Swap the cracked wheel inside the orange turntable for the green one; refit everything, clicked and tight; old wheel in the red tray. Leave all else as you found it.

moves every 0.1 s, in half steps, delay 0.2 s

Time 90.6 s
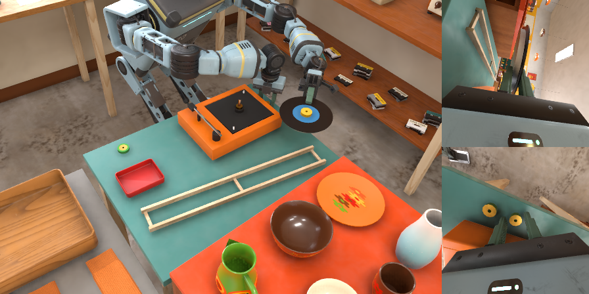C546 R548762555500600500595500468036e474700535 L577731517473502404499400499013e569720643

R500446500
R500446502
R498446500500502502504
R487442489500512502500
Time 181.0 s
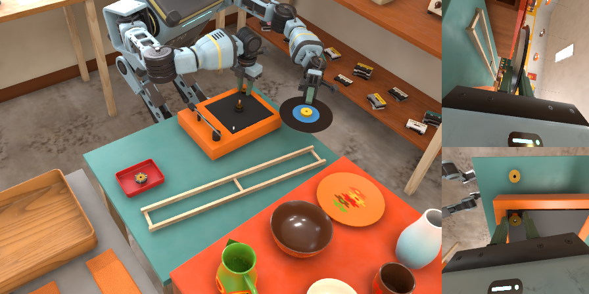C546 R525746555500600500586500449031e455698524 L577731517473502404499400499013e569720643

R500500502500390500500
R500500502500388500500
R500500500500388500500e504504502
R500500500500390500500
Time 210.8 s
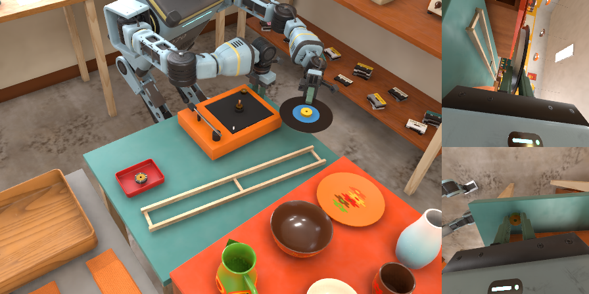C546 R540762565500600500569500428022e471706533 L577731517473502404499400499013e569720643

R497436492500484500500
R486432469500460500500e483462492
R475426444500438500500
R465436425500430500500
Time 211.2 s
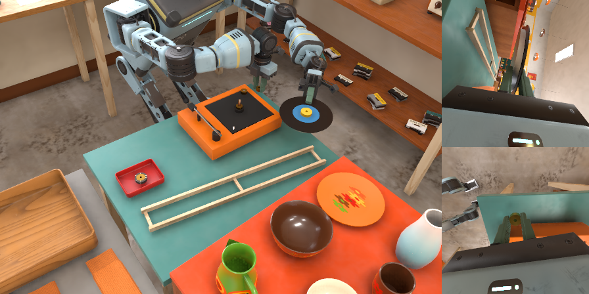C546 R540748564500600501576500435022e469698532 L577731517473501404499400499013e569720643

R462450414500426500500
R461460406498424500500
R459468404498424500500
R457476402498424500500
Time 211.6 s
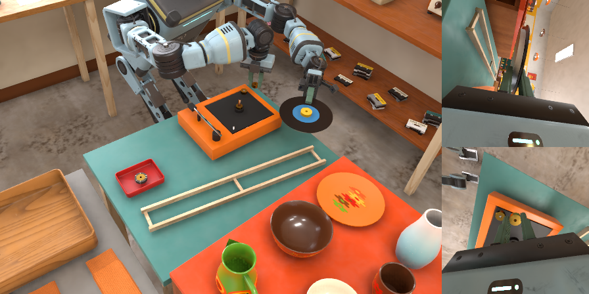C546 R533736549500600501597500476022e461695527 L577731517473502404499400499013e569720643

R457482402500424500500
R456488400500420500500
R456494400498418500500
R462506412498420500500
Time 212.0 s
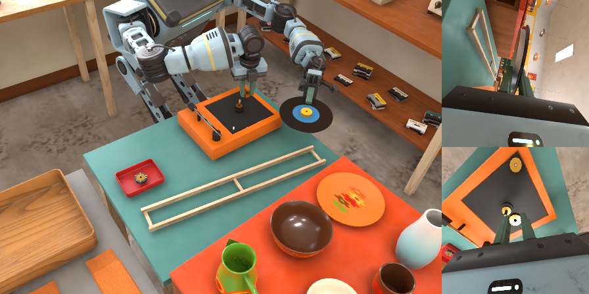C546 R524731528500600501595500532022e450695522 L577731517473502404499400499013e569720643

R467516423498424500500e475504491
R478522452500442500500
R490522479500464500500
R497516494498484500500
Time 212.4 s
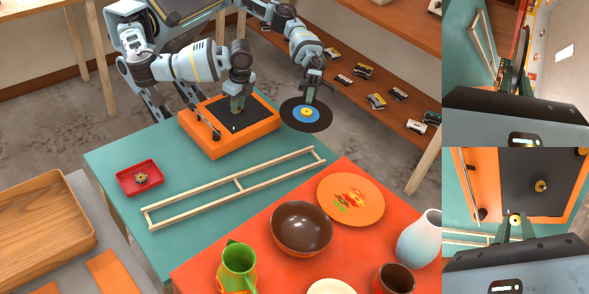C546 R516732509500600501560500580022e443697519 L577731517473502404499400499013e569720643

hold
hold
R500498502500500500500
hold
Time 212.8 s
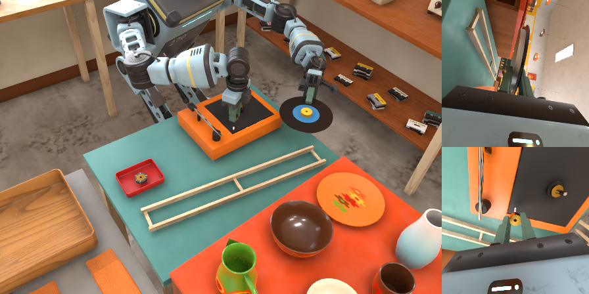C546 R514735506500600500546500589022e441698519 L577731517473502404499400499013e569720643

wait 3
R498516500
R498532498
R498534498
R500528500
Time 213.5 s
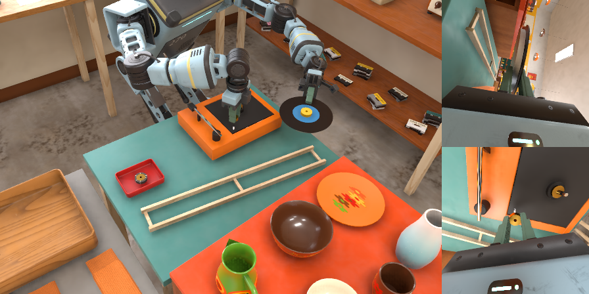C546 R514737506499600500546500589022e441699519 L577731517473502404499400499013e569720643

R500520502
R500514502
R498512500
R498514500
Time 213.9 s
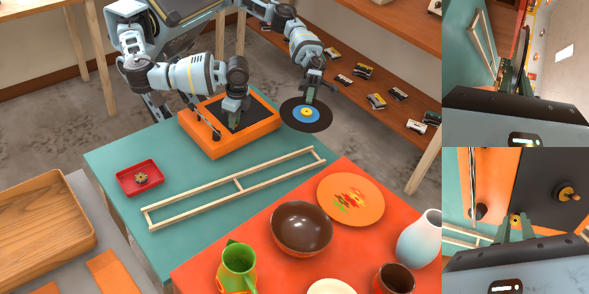C546 R514743506500600500546500589022e440702518 L577731517473502404499400499013e569720643

R500514500
R500512500
R498506500
hold
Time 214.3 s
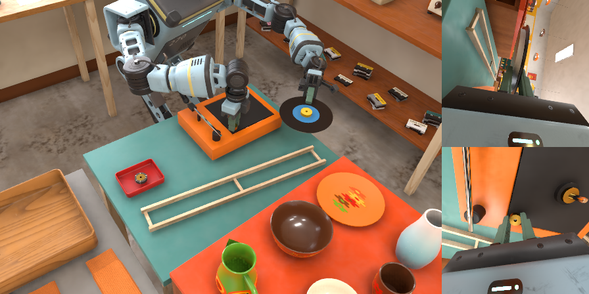C546 R514746506500600500546500589022e440704518 L577731517473502404499400499013e569720643

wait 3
R498504502500546500500
R500504502500592500500
R500504502502608500500
R500504502502612500500e500494500
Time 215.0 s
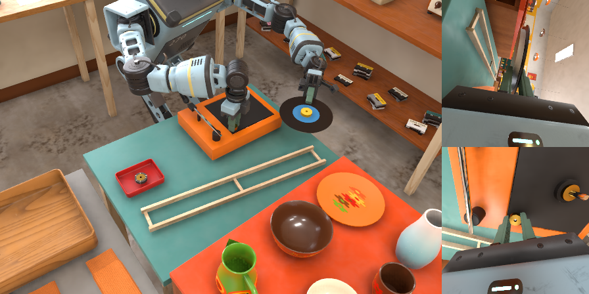C546 R514746506500600500566500575022e440704518 L577731517473502404499400499013e569720643

R500504502500612500500
R500504502500612500500
R500504502500612500500
R502504502500612500500
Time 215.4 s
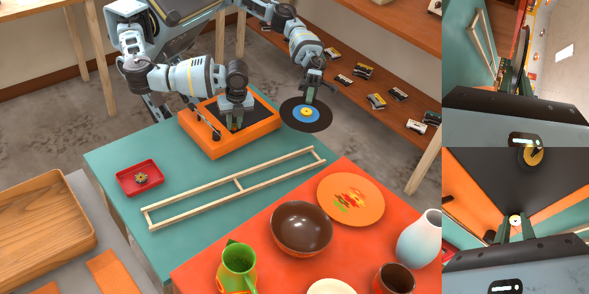C546 R514746506500600500600500503022e440703518 L577731517473502404499400499013e568720643

R502504502500612500500
R502504502500612498500
R502504502500612498500e496496498
R502504502500612500500
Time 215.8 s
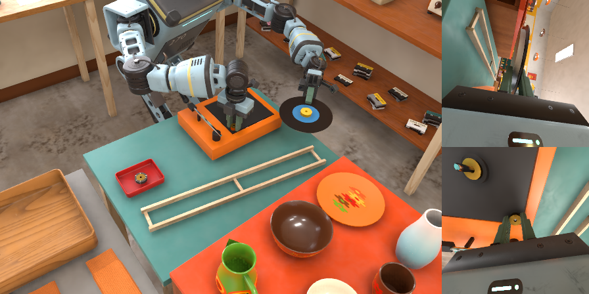C546 R514746506500600500569500427022e439703518 L577731517473502404499400499013e568720643

R502504500500612500500
R502504500500612500500
R502504500500612500500
R502504500500612498500
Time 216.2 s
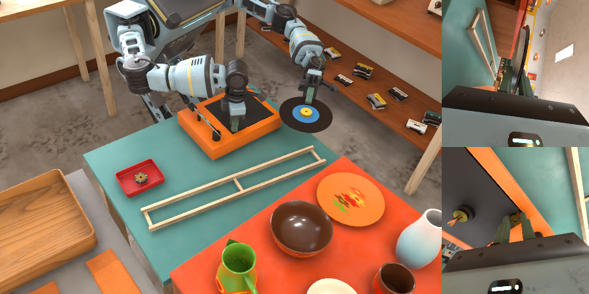C546 R514746506500600500502500400022e439702518 L577731517473501404499400499013e569720643

R502504500500612500500
R502504500500612500500e504490502
R502504498500612500500
R502504498500612500500
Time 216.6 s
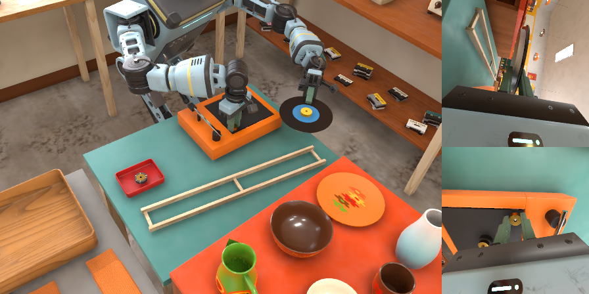C546 R514746506500600500428500431022e440703518 L577731517473501404499400499013e569720643

R502504498500614500500
R500504498500614500500
R500504498500610500500
R500504498500612500500
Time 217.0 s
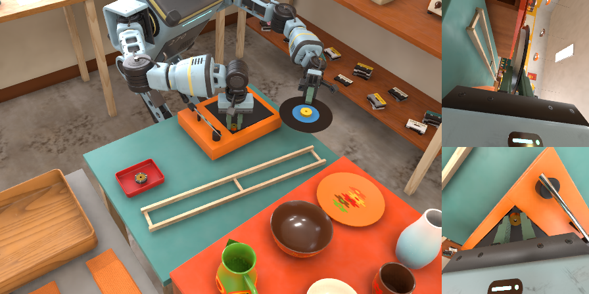C546 R514746506500600500402500518022e439701518 L577731517473502404499400499013e568720643

R500504498500614500500
R500504500500606500510e500494500
R500504500500566500509
R500502500500524500500
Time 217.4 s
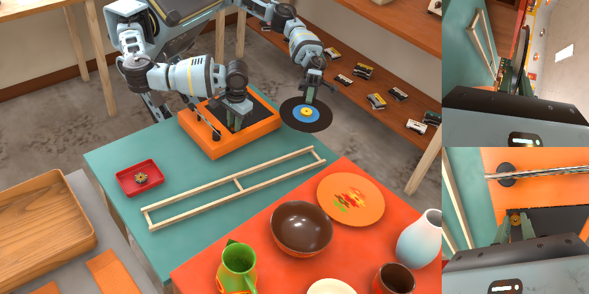C546 R514746506500600500439500579022e439702518 L577731517473501404499400499013e569720643

hold
R498498500500492500500
R500498500500452500500
R500500500500412500500
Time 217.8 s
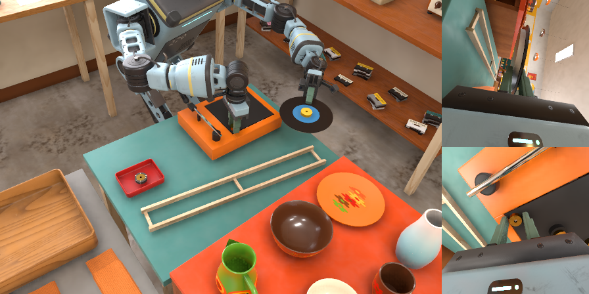C546 R514747505500600500465500594031e439701518 L577731517473502404499400499013e569720643

R500500500500394500500
R500498500500390500500
R500498500500390500500
R500500502500390500500
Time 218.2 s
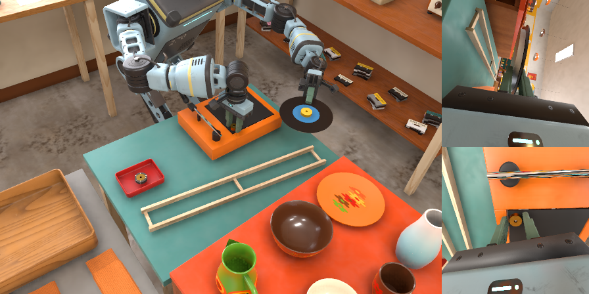C546 R514747505500600500415500553031e439702518 L577731517473502404499400499013e569720643

R500500502500390500500e496498500
R500498500500388500500
R498498500500390498500
R498500502500390498500
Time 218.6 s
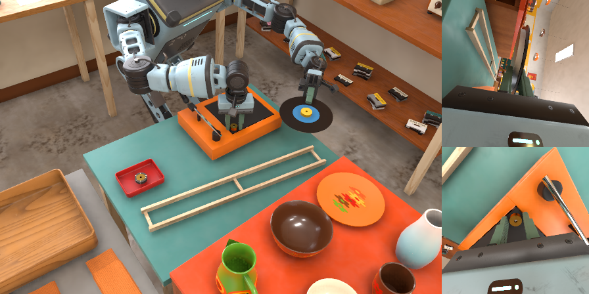C546 R514747505500600500402500482031e440702518 L577731517473502404499400499013e569720643

R500500500500390500500
R500500500498388500500
R500500500500390500500e496498500
R500498500500388500500
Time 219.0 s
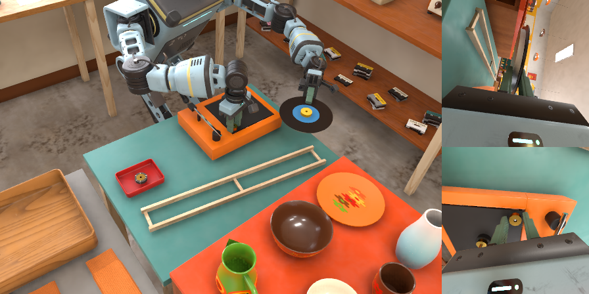C546 R514747505500600500447500415031e439703518 L577731517473502404499400499013e569720643

R500498500500390500500
R500500502500390500500
R500500502500390500500
R500498500500390500500
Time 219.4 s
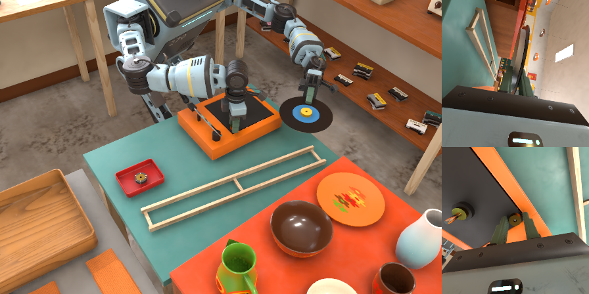C546 R514747505500600500538500407031e439703518 L577731517473502404499400499013e569720643

R500498500500388500500e496498500
R500498502500390500500
R500498500500390500500
R500498500500388500500
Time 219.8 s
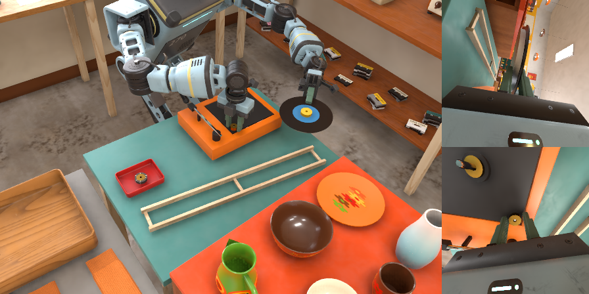C546 R514747505500600500590500457031e440703518 L577731517473501404499400499013e569720643

R498500500500390500500
R498500502500388500500e496498500
R498500500500388500500
R500500500500398500500
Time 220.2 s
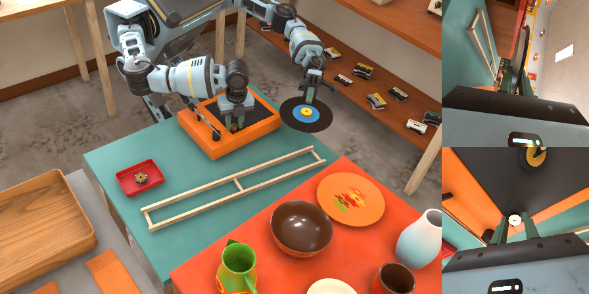C546 R514746506500600500593500537031e440704518 L577731517473502404499400499013e569720643

R500500500500436500500
R500498502500478500500
hold
R500500500500500500469
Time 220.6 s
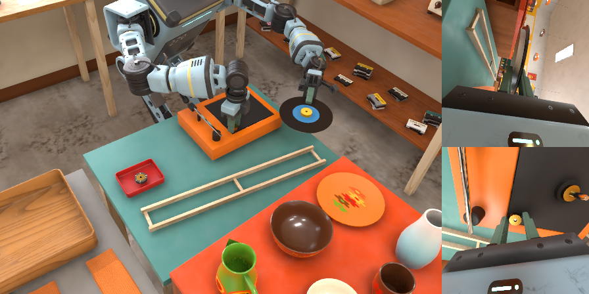C546 R514746505500600500546500589031e440704518 L577731517473502404499400499013e569720643

R500500500
hold
hold
hold
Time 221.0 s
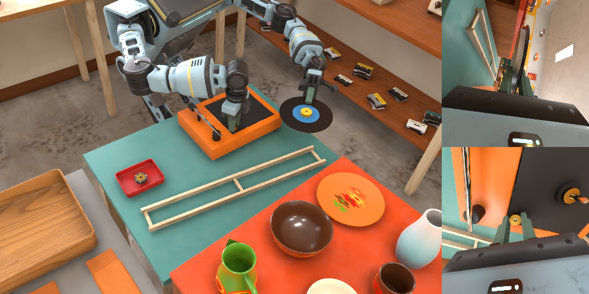C546 R514746506500600500546500589023e440704518 L577731517473502404499400499013e569720643

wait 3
R500500500500548500500
R500500500500594500500
R500500500500610500500e498494500
R500500500500610500500
R500500500500610500500
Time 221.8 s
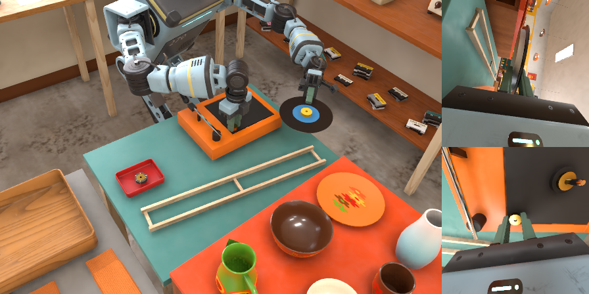C546 R514746505500600500580500560023e440703518 L577731517473502404499400499013e569720643

R500500500500610500500
R500500502500612500500
R500500502500610500500
R500500502500612500500e498494500
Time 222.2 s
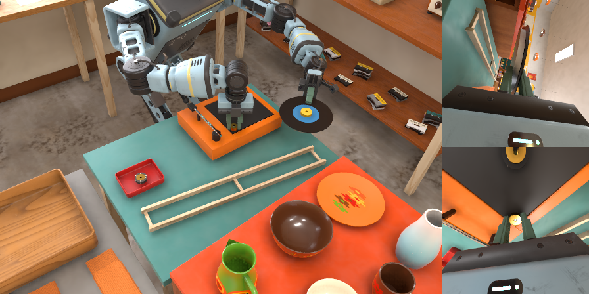C546 R514746505500600500598500481023e439703518 L577731517473502404499400499013e569720643

R500500502500610500500
R500500502500610500500
R500500502500612500500
R500500502500612500500
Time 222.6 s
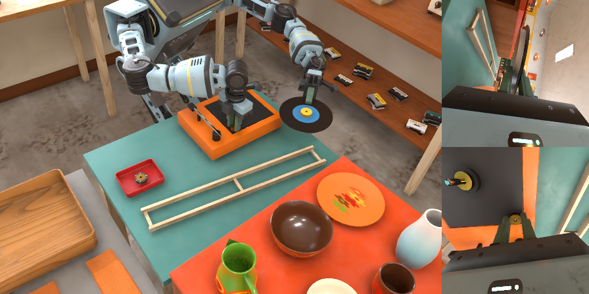C546 R514746506500600500561500421023e439703518 L577731517473502404499400499013e569720643

R500500502500612500500e496496500
R500500502500612500500
R500500502500610500500
R500500502500610498500
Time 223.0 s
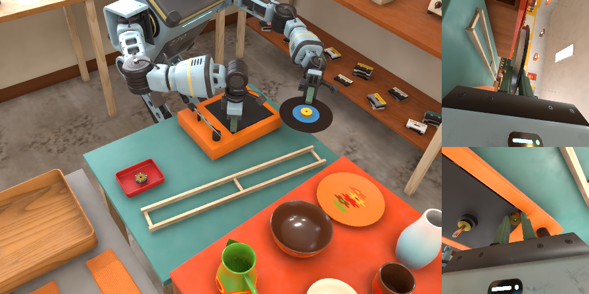C546 R514746506500600499470499404023e439702518 L577731517473502404499400499013e569720643

R500500502500610500500
R500500500500610500500e502490502
R500500500500610500500
R500500500500612500500
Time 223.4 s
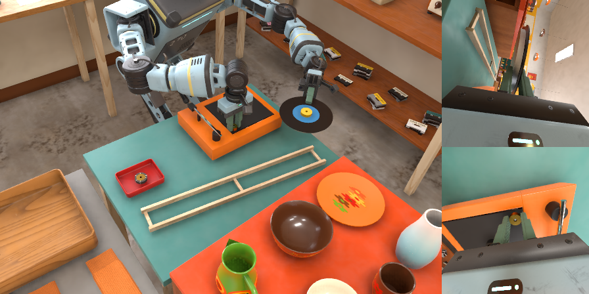C546 R514746506500600499414499449023e439702518 L577731517473502404499400499013e569720643

R500500500500612500500
R500500500500610500500
R500500500500612500500
R500500500500612500500e498494500
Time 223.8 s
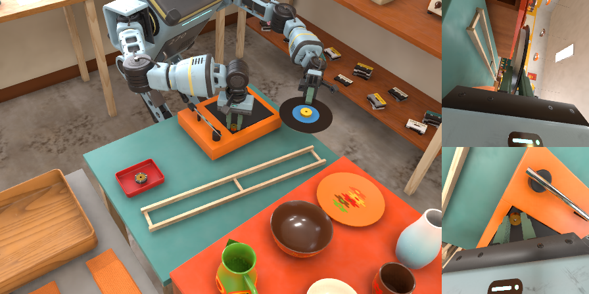C546 R514746506499600500404499529023e440701518 L577731517473502404499400498013e568719643

R500500500500604500510
R500500500500564500508
R500500500500524498500
hold
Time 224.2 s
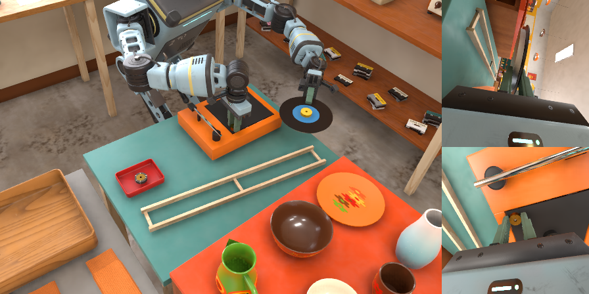C546 R514747506499600500455499589032e440701518 L577732517473502404499400498013e569720643

R500500500500492500500
R500498500500452500500
R500498502500412500500
R500500502500394500500
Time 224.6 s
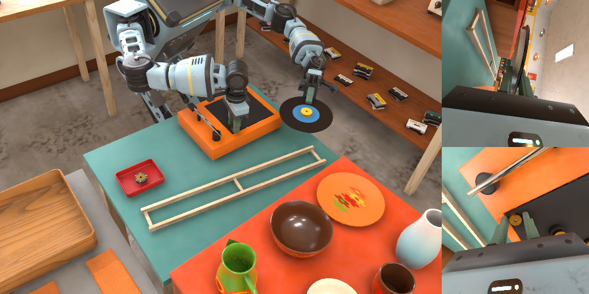C546 R514747505500600500463500593031e439701518 L577731517473502404499400499013e569720643

R500500500500388500500
R498500500498388500500
R498500500500388500500e500494500
R500498500500390500500
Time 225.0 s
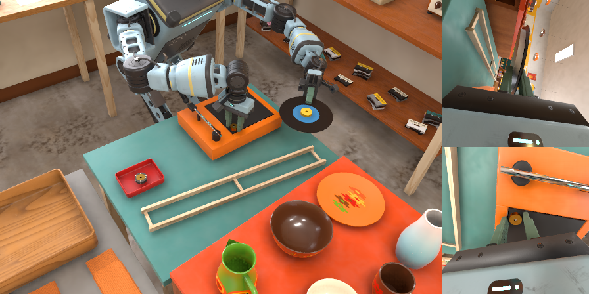C546 R514746505500600500406500534031e440702518 L577731517473502404499400499013e569720643

R500498500500390498500
R500500502500390500500
R500500500500388500500
R500500500500390500500
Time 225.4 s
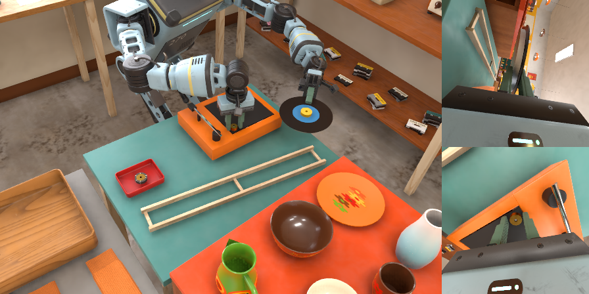C546 R514746506500600500407500462031e439702518 L577731517473502404499400499013e568720643

R498500500500392500500
R498500500500390500500
R500500500500388498500
R500498502500388498500e500494500
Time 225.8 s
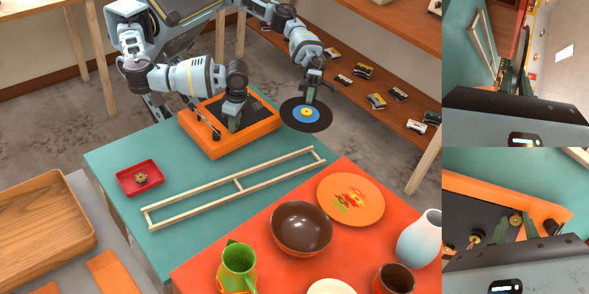C546 R514747506500600500475500403031e439703518 L577731517473502404499400499013e568720643

R500498502500390500500
R500500500500390500500
R498504500500388500500
R500498500500388500500
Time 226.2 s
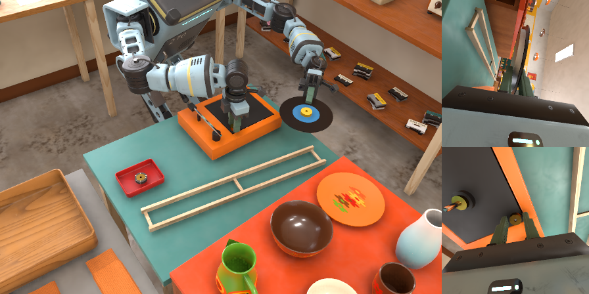C546 R514746506501600500547500412031e439702518 L577731517473501404499400499013e568719643

R500498500500390500500
R500498502500390500500
R498500502500390500500
R500500500500388500500
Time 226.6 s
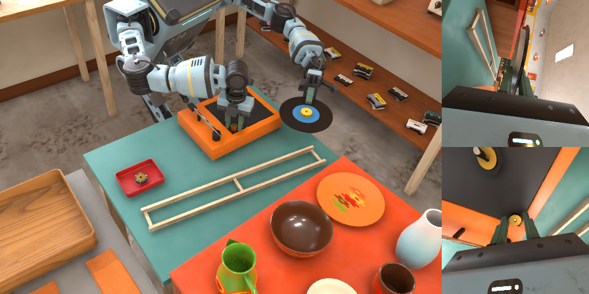C546 R514746506500600501597500476031e440703518 L577731517473502404499400499013e568719643

R500500500500390500500
R500500500500388500500
R498500500500396500500
R498500500500436500500
